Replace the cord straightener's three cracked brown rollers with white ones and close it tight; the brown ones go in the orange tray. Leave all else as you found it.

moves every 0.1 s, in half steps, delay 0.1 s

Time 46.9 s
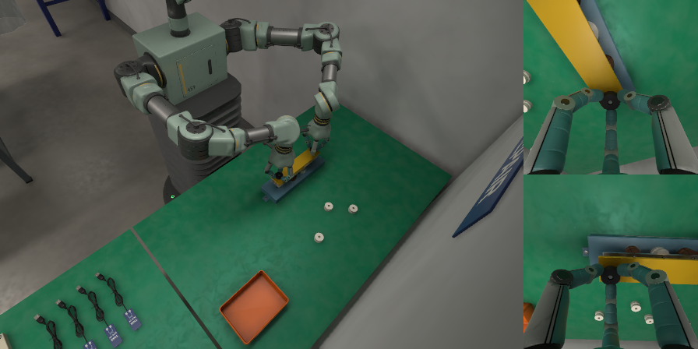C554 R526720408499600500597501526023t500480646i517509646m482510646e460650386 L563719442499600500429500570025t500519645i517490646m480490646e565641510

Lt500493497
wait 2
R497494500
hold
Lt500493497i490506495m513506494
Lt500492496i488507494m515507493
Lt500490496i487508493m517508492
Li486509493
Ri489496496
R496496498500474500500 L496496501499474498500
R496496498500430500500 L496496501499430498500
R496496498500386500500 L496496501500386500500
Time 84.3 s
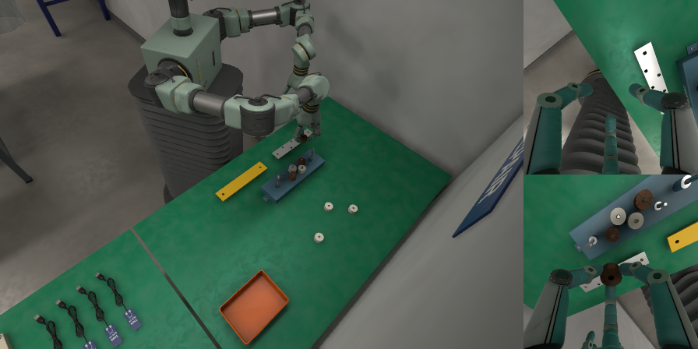C554 R554709455500600500403500524027t500479646i519511646m482511645e511638405 L546710508500600500572500430061t500538646i533481646m467481647e538647581

B500501585
B500500580
Rt500508497m508496497 B501500575
B501500569
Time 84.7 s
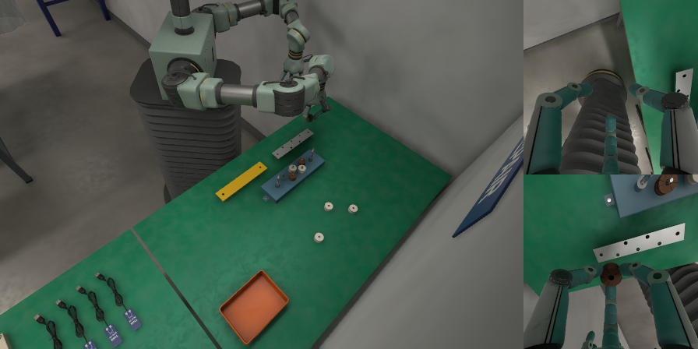C554 R561709485500600500400500501027t500479646i519511646m482511645e531638425 L541710535500600500586500449061t500538646i533481646m467481647e517647603

B500501561
B500500553
B500500544
B500500534
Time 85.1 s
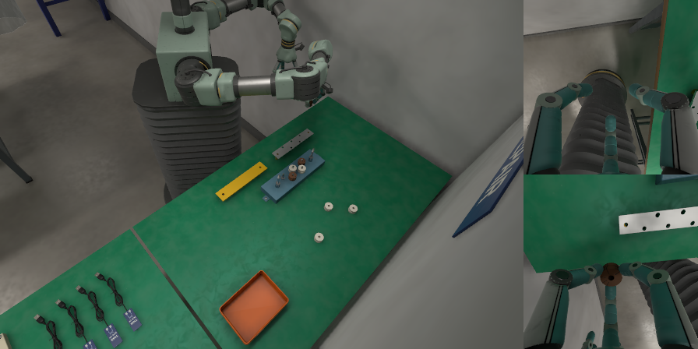C554 R562709506500600500401500485027t500479646i519511646m481511646e541638442 L535710552500600500593500463061t500538646i533481646m467481647e501647615

B500501524
B500500513
hold
hold
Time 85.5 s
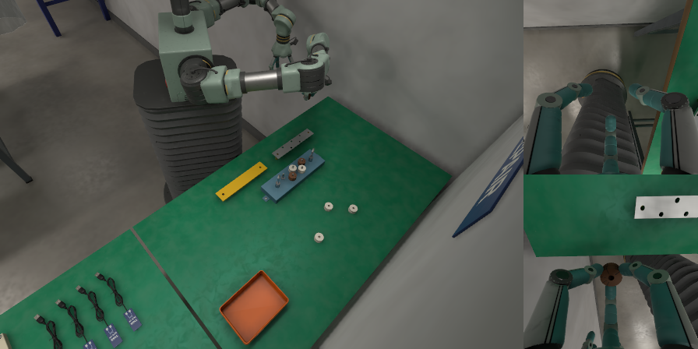C554 R562709514500600500402500479027t500479646i519511646m481511646e543638447 L531710558500600500595500469061t500538646i533481646m467481647e495647618

hold
hold
hold
hold
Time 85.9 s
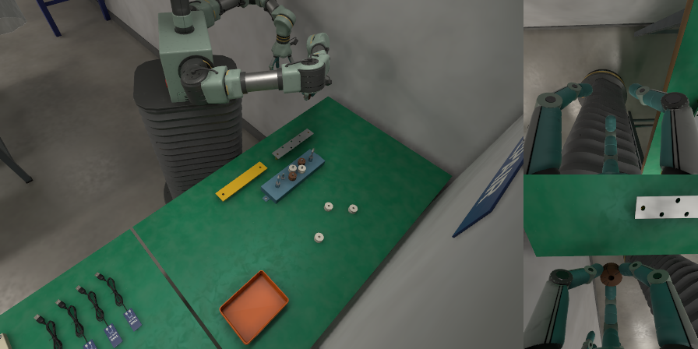C554 R562709514500600500402500479027t500479646i519511646m481511646e543638447 L531710558500600500595500469061t500538646i533481646m467481647e495647618

E493500
E472499
E440496
E405494
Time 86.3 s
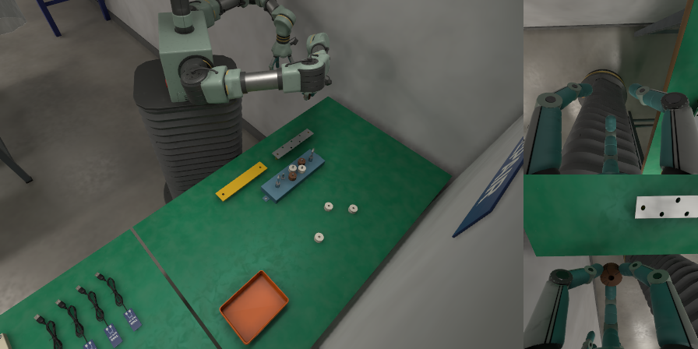C554 R562709514500600500402500479027t500479646i519511646m481511646e543638447 L531710558500600500595500469061t500538646i533481646m467481647e495647618

E374491
E353490
E344490
E349490
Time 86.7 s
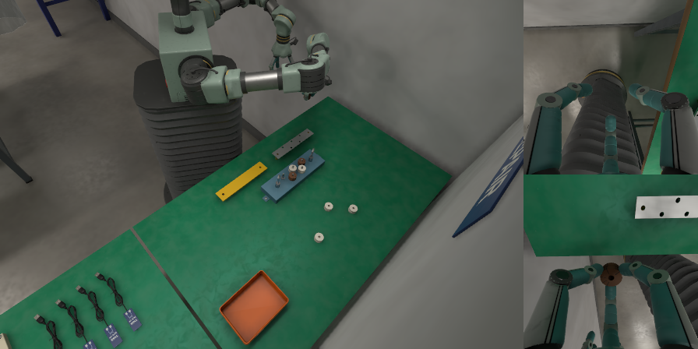C554 R562709514500600500402500479027t500479646i519511646m481511646e543638447 L531710558500600500595500469061t500538646i533481646m467481647e495647618

E368491
Ri489495495 E398493
E435496
hold
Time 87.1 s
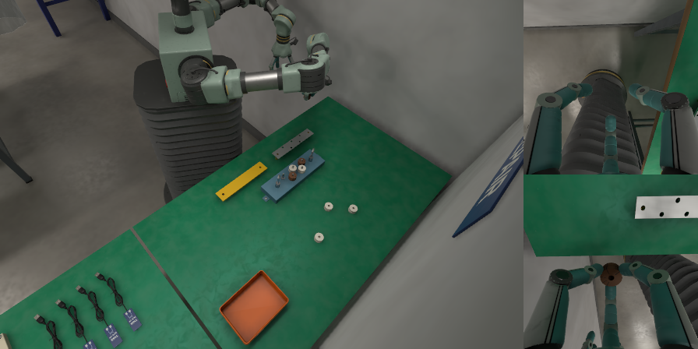C554 R562709514500600500402500479027t500479646i519512646m481511646e543638447 L531710558500600500595500469061t500538646i533481646m467481647e495647618

hold
hold
Ri490493496m510496496
hold
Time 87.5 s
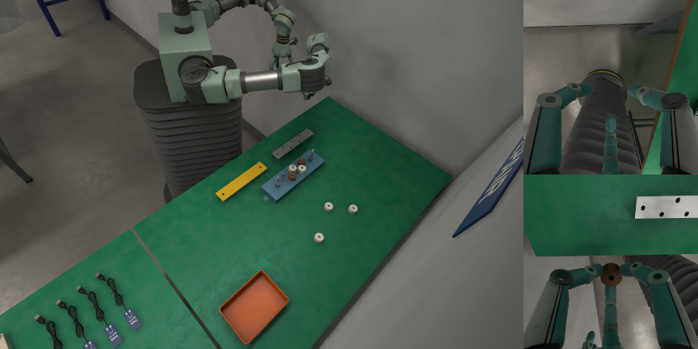C554 R562709514500600500402500479027t500479646i519512646m481511646e543638447 L531710558500600500595500469061t500538646i533481646m467481647e495647618

hold
R492478476500502500500
R487462452500504500500
R476460413500508500500
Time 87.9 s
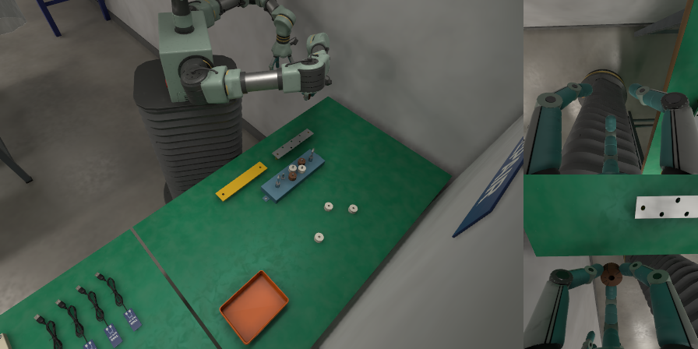C554 R561709513500600500402500479027t500479646i519512647m482511646e543637444 L531710558500600500595500469061t500538646i533481646m467481647e495647618

R468470381500512500500
R461486359500514500500
R461494347500514500500
R459498346500514500500
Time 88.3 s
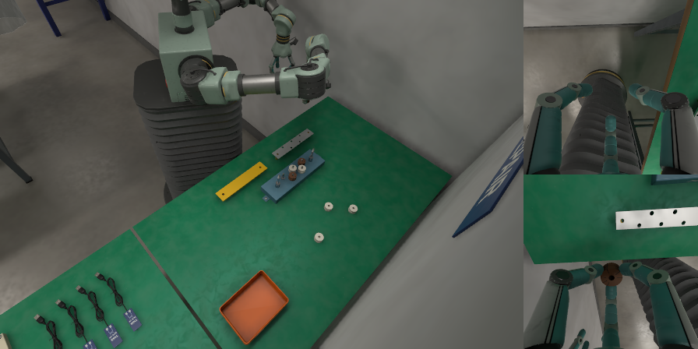C554 R557704497501600500401501485027t500479646i519512647m482511646e539634426 L531710558500600500595500469061t500538646i533481646m467481647e495647618

R459498346499514501500
R459498346499514501500
R458498348499514501500
R458498348500514500500
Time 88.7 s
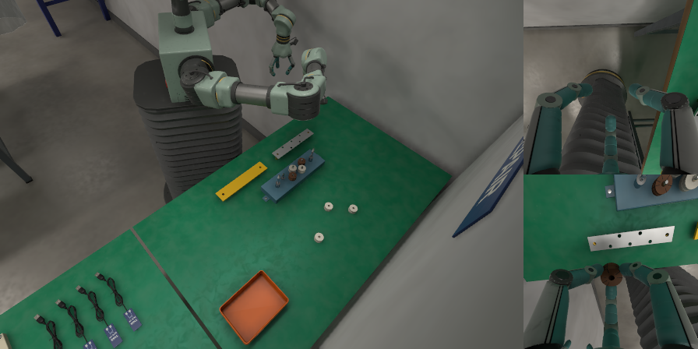C554 R552705474500600500400501492027t500479646i519512647m482511646e531635404 L531710558500600500595500469061t500538646i533481646m467481647e495647618

R458496348500514500500
R458498345499516501500
R458498348499516501500
R458498348499516501500
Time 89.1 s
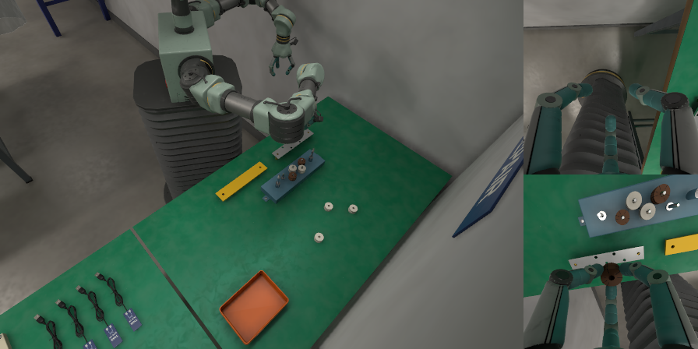C554 R546704451501600501400501500027t500479646i519512647m482511646e516638384 L531710558500600500595500469061t500538646i533481646m467481647e495647618

R458498348499514501500t500508496i487493493m510494495
R458496348500514500500t500510495i485492492m512493494
R458498348499514501500t500511495i484491492m513492494
R458498348499514499500
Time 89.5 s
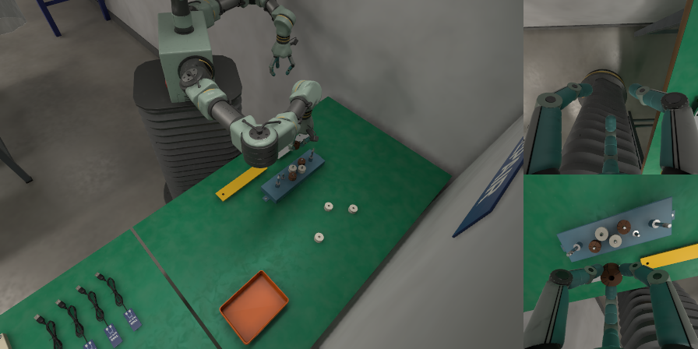C554 R541704428500600501400500507027t500479645i519512646m481511646e497645369 L531710558500600500595500469061t500538646i533481646m467481647e495647618

R459498349497514500500
R459498349497514500500m514493493
R459498349499514501500
R458498348499516501500e397568476
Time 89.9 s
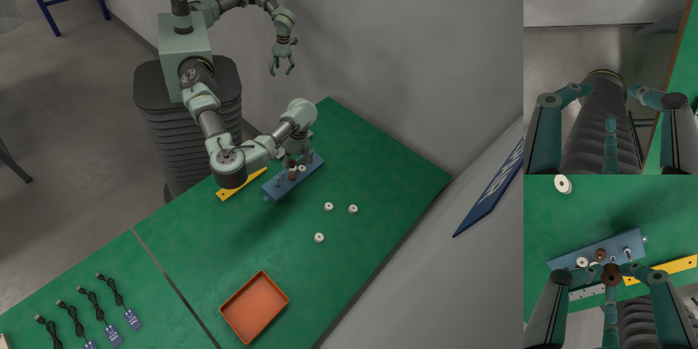C554 R535705406500600501401500514026t500479645i519512646m481511646e478655361 L531710558500600500595500469061t500538646i533481646m467481647e495647618

R458496348499516501500
R458496348499516501500
R458498348497514500500
R459498346497514500500
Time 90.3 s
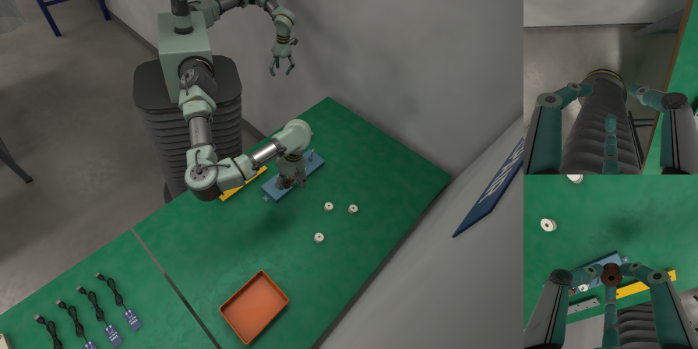C554 R529705383500600501402500522026t500479645i519512646m482511645e464663359 L531710558500600500595500469061t500538646i533481646m467481647e495647618

R458496345497514500500e435492494
R458496345497514500500
R458494345497514500500
R459494346497514500500
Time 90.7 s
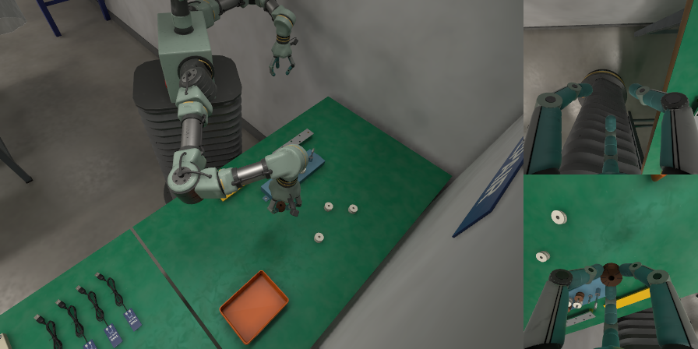C554 R524705360500600501404500529026t500479645i519512646m482511645e454662358 L531710558500600500595500469061t500538646i533481646m467481647e495647618

R459494346499516499500
R461496347499516499500
R461500347499514499500
R460508352497514500500
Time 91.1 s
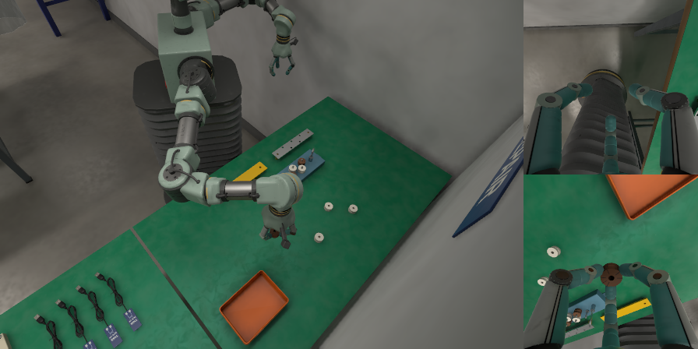C554 R518705338500600501407500536026t500479645i519512646m482511645e452659358 L531710558500600500595500469061t500538646i533481646m467481647e495647618

R461522356497514500500i485490492m514494493
R465544370497512500500
R468568384497510500500
R475590409497508500500
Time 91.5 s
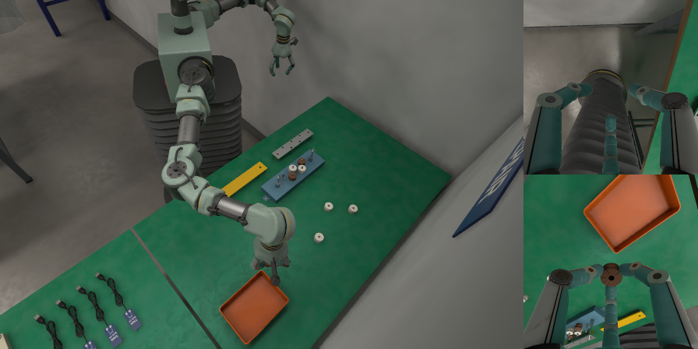C554 R513709316500600501409500543026t500479645i519511646m482511645e457657358 L531710558500600500595500469061t500538646i533481646m467481647e495647618

R481606431497506500500
R488604457m512492494
R493592475
R495562487497502497500
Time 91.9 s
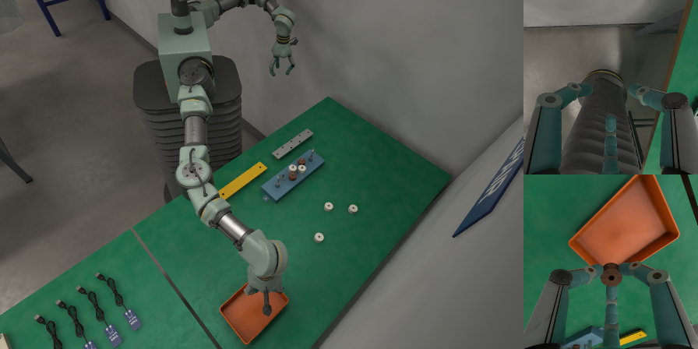C554 R510724306499600501411499545026t500479645i519510646m483511645e464660358 L531710558500600500595500469061t500538646i533481646m467481647e495647618

hold
R497510500499502499500
R496500502t501507497i489495495m507495497
Rt501507497e503508503
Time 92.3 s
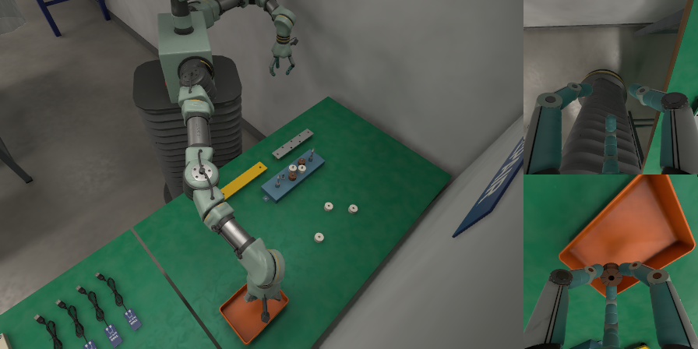C554 R510731305500600500411500546026t500479645i519511646m482511645e466661359 L531710558500600500595500469061t500538646i533481646m467481647e495647618

Rt501507497
Rt501507497
hold
hold
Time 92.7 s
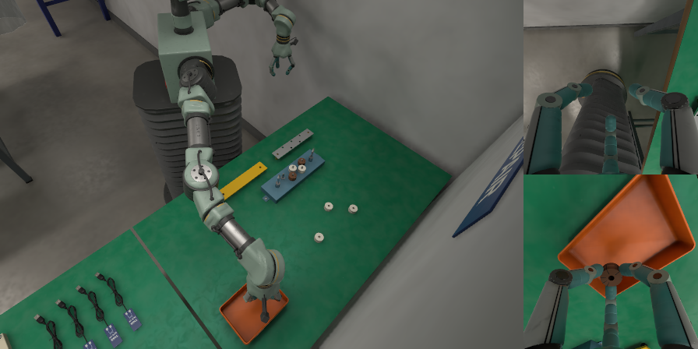C554 R510731305500600500411500546027t500479645i519511646m482511646e465662359 L531710558500600500595500469061t500538646i533481646m467481647e495647618

hold
R494504503500514500500
R492514503500526500500
R490530502500532500500
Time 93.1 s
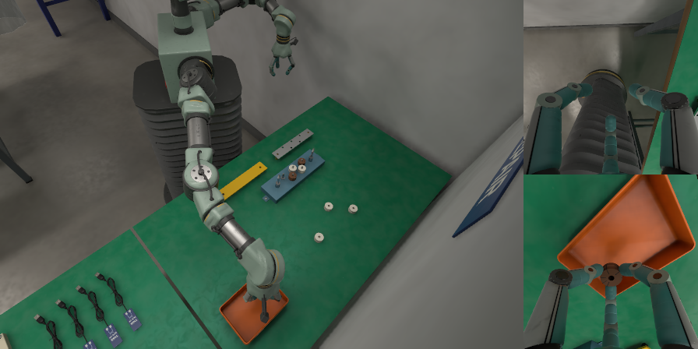C554 R510732305500600500413500550027t500479645i519511646m482511646e465662359 L531710558500600500595500469061t500538646i533481646m467481647e495647618

R490542502499528499500
R493548502
R494548503499510499500t500505498i492495496m506496497
R494536503t500502499i497498499m502499499
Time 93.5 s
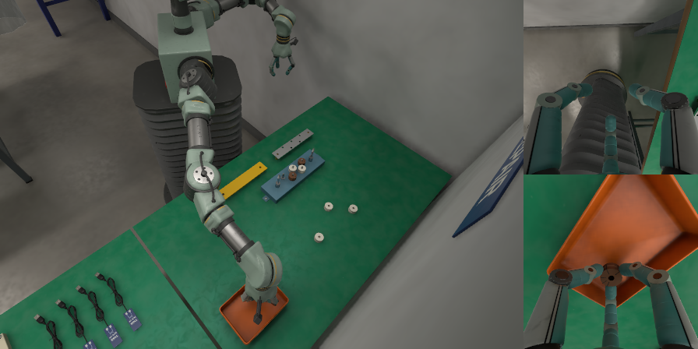C554 R509739305500600500420500560027t500479646i519511646m481511646e466664359 L531710558500600500595500469061t500538646i533481646m467481647e495647618

Rt500499500i501500500m499500500
Rt500498500i502501500m498501500
R497500503t500497500i503502500m497502500
Rt500497500
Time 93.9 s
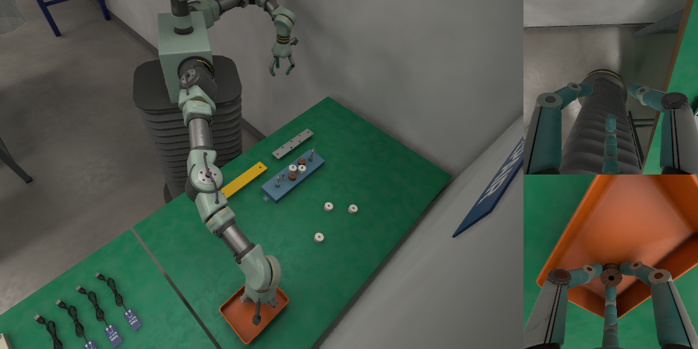C554 R509742305500600500420500560032t500476646i521513646m479512646e467665359 L531710558500600500595500469061t500538646i533481646m467481647e495647618

Ri502501500
Rt500498500i502501500m498501500
Rt500498500
Rt500498501m498501501
Rt500498501i501500500
R496484504
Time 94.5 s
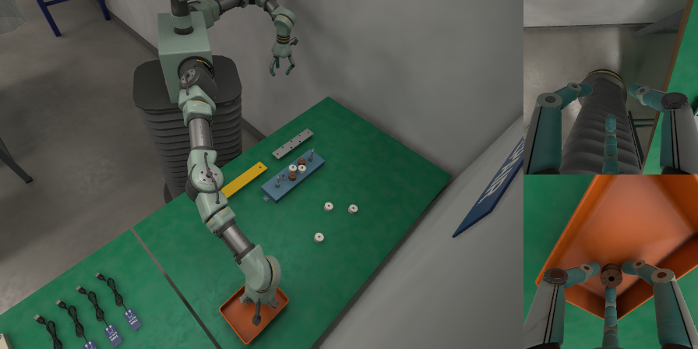C554 R509742305500600500420500560039t500472646i524514646m476514646e468665359 L531710558500600500595500469061t500538646i533481646m467481647e495647618

R496462504
R496444504
R497432503
R505430510
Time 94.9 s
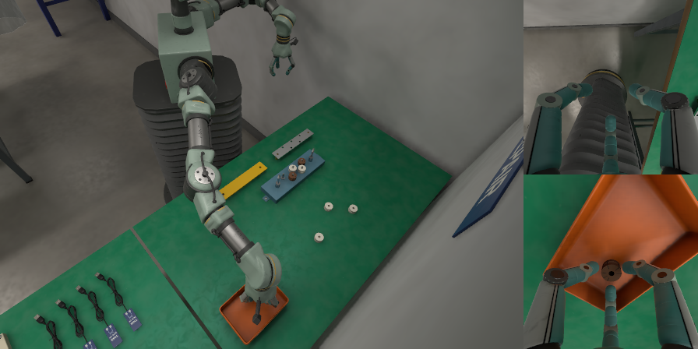C554 R509736305500600500420500561040t500472647i524514646m476514647e465663359 L531710558500600500595500469061t500538646i533481646m467481647e495647618

R519428523500502500500
R544440546500504500500t500498500i502501500m498501500
R571458571500508500500e507494501
R592476589500510500500t500498500e526500502
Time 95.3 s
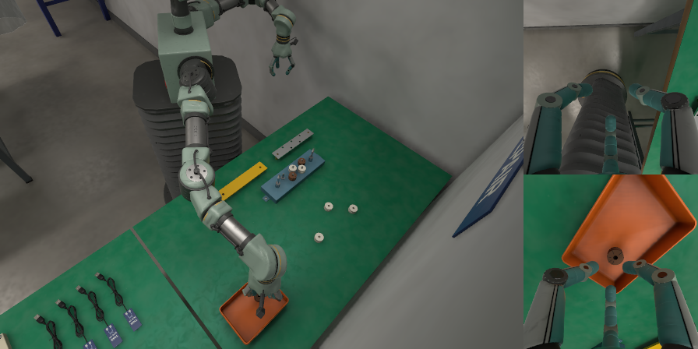C554 R514728309500600500421501562043t500471647i525515646m474515647e463660358 L531710558500600500595500469061t500538646i533481646m467481647e495647618

R603488600500510500500
R609492606500510500500
R609494609500510500500
R609494609501510499500
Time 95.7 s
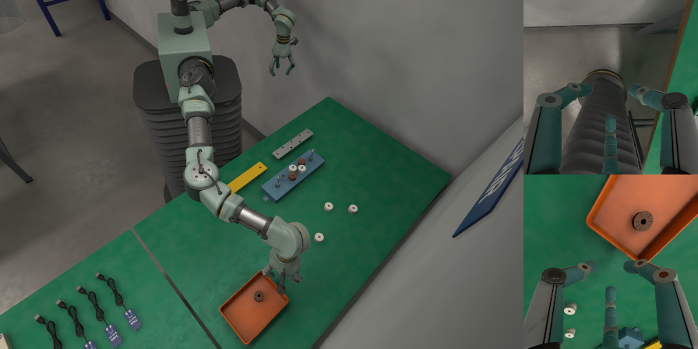C554 R530726324500600499425500566044t500470647i526515646m474515647e468660359 L531710558500600500595500469061t500538646i533481646m467481647e495647618

R609496609501510499500
R609496609503510500500
R609496609501510499500
R609500609501510499500
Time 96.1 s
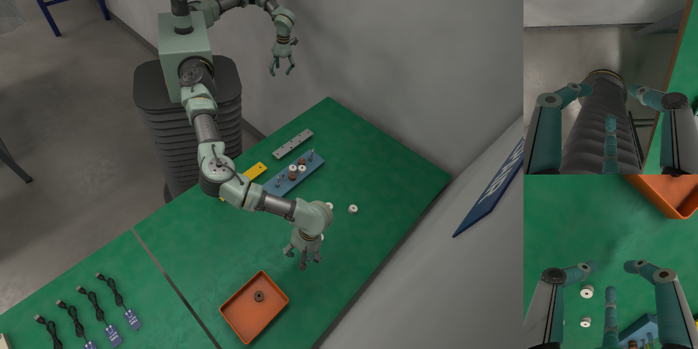C554 R546726339500600500428500570044t500470647i526515646m474515647e480656362 L531710558500600500595500469061t500538646i533481646m467481647e495647618

R606506606500510500500
R592520592500510500500
R568540568
R540546542
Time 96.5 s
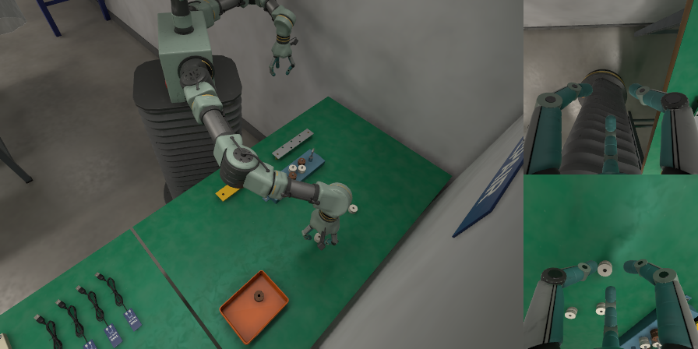C554 R561729353500600500432500573044t500470647i526515646m474515647e494653367 L531710558500600500595500469061t500538646i533481646m467481647e495647618

hold
hold
hold
R497498503
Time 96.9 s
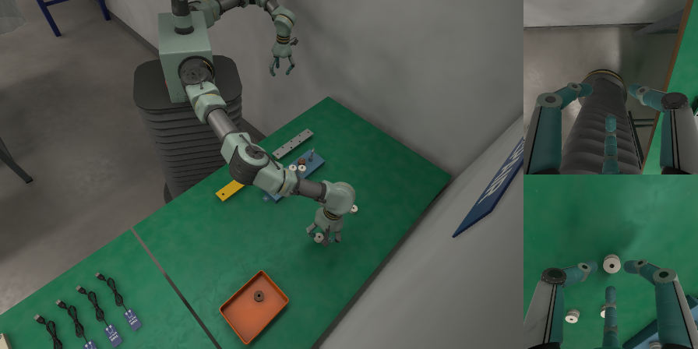C554 R564734356500600500432500574044t500470647i526515646m474515647e497654369 L531710557500600500595500469061t500538646i533481646m467481647e495647618

hold
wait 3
R496494504
hold
hold
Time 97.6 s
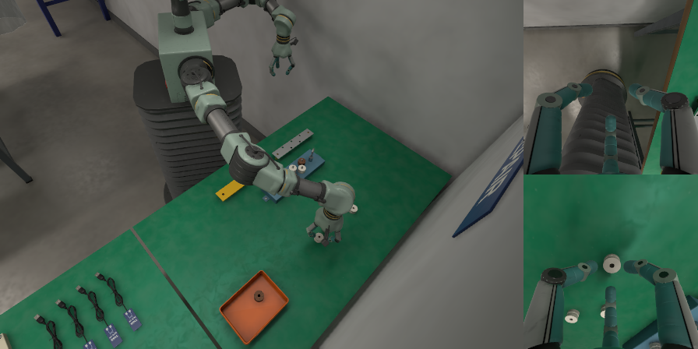C554 R564734356500600500432500573044t500470647i526515646m474515647e497654369 L531710558500600500595500469061t500538646i533481646m467481647e495647618

hold
R497496503
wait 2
R494514500
R493532499e516506506
R493546499e520510510
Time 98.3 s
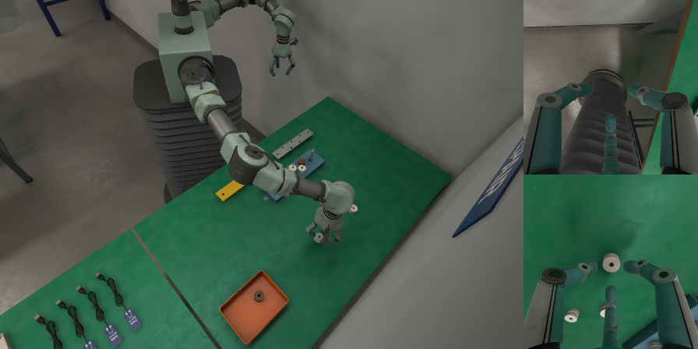C554 R564734356500600500432500573044t500470647i526515646m474515647e497654369 L531710558500600500595500469061t500538646i533481646m467481647e495647618

R496546499t500504500i497498500m504498500
R496534502t500505500i492495500m505497500
R497520503t500505500i496498500
R497508503t500505500i496498500m505497500
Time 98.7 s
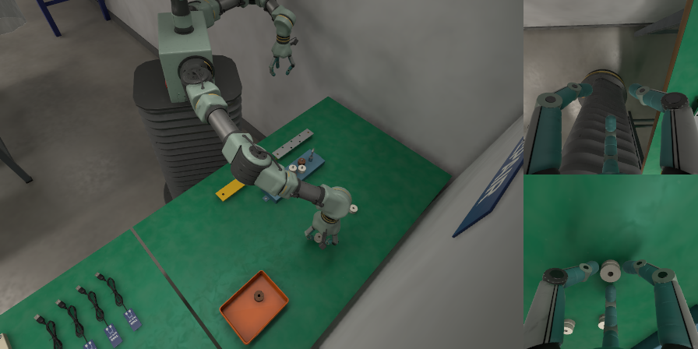C554 R563741356500600500432500573036t500473647i522513647m477513647e499656370 L531710558500600500595500469061t500538646i533481646m467481647e495647618

Rt500505500i497498500m505497500
R497500500t500502499i497498499m503498499
Rt500506497i491495496m508495496
Rt500509496i488493494m511494494
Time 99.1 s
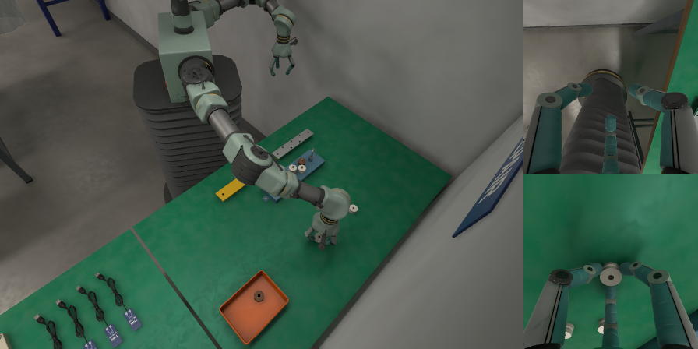C554 R563742356500600500432500573029t500477646i520511646m481511647e499656370 L531710558500600500595500469061t500538646i533481646m467481647e495647618

hold
hold
R497486503m509495496
R497474503
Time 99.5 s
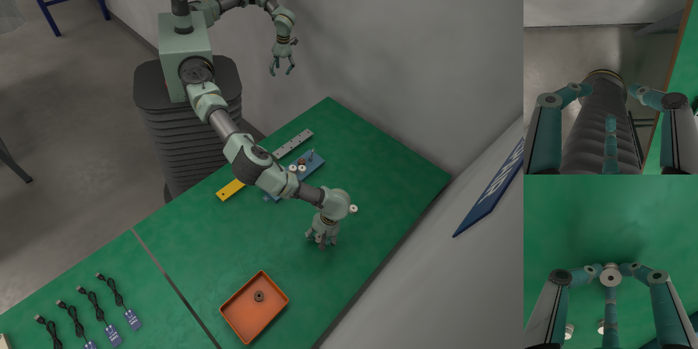C554 R563743356500600500432500573026t500479646i518511646m482510646e499656370 L531710558500600500595500469061t500538646i533481646m467481647e495647618

R496448504
R493420510
R485392522
R478376539
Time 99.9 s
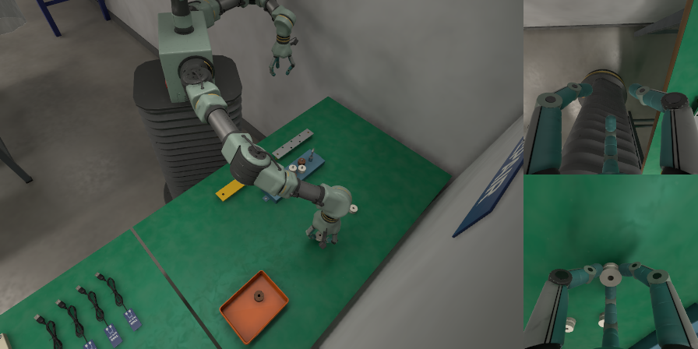C554 R563736356500600500432500573026t500479646i518511646m482510646e496653368 L531710558500600500595500469061t500538646i533481646m467481647e495647618

R466378564i489493495m510494495
R454392586t500509496i487492494m512493494
R444418609t500511496i485491493m513492494
R437442622t500511495m514492493
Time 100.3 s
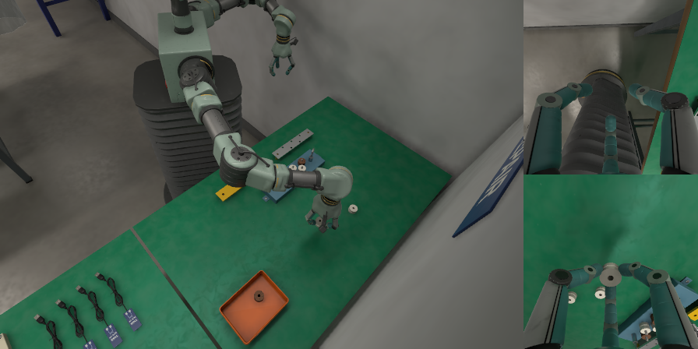C554 R559719365500600500432500573026t500478646i518510646m482510645e487652364 L531710558500600500595500469061t500538646i533481646m467481647e495647618

R433464632501500501500
R429480636m514493493
R428490638
R427494639
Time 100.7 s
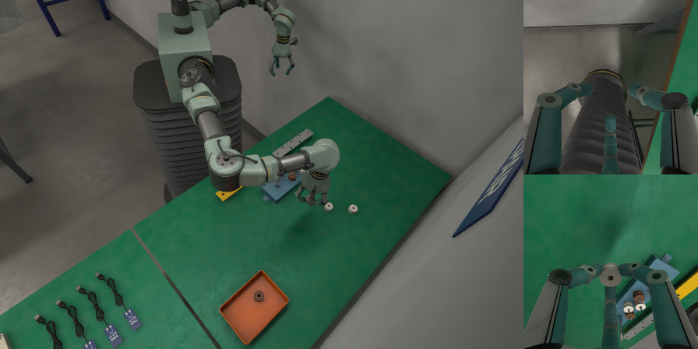C554 R549714384500600500432500573025t500479646i518510646m482510645e482654362 L531710558500600500595500469061t500538646i533481646m467481647e495647618

R427496639
R428500638
R432516630
R439538617
